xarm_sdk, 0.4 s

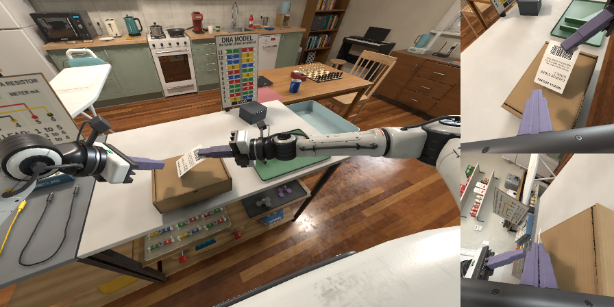R 516 -43 153, 47 83 -29, 2 -34 -94, 0. L 513 98 146, 42 -53 -74, -78 -62 0, 0. Base. Head -17 46. Camera 147 -24 519, 67 -21 -72, -30 -96 0
right.set_servo_cartesian([516.3, -43.1, 153.0, -107.2, -10.2, -26.1])
right.set_gripper_position(1)
left.set_servo_cartesian([513.2, 97.6, 145.8, 179.7, -42.3, -51.4])
left.set_gripper_position(0)
base.move(0.0, 0.0, 0.0)
head.move(-17.2, 45.7)

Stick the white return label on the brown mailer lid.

right.set_servo_cartesian([515.6, -48.6, 103.9, -107.2, -10.2, -26.0])
right.set_gripper_position(0)
left.set_servo_cartesian([513.3, 97.5, 145.7, 179.7, -42.3, -51.4])
left.set_gripper_position(1)
head.move(-17.2, 45.6)
